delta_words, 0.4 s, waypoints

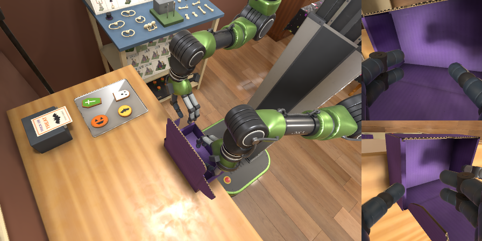R 80 569 355, 30 82 -49, 59 -56 -58, 40, tips 0 -29 145, 12 29 147, -12 29 146. L 142 593 231, -28 89 36, 28 44 -86, 52, tips 0 40 147, 12 -28 147, -12 -28 147. Base. Camera 1486, 9 86 51, 99 -11 0

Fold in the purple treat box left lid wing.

R right 20 down 10 near 40 cw 7 tipleft 4 close 1t500501500i500500500m500500500 L right 50 up 20 near 110 tipaway 6 cw 30 tipright 6 close 11t500489499i500500500m500500500 B500500500
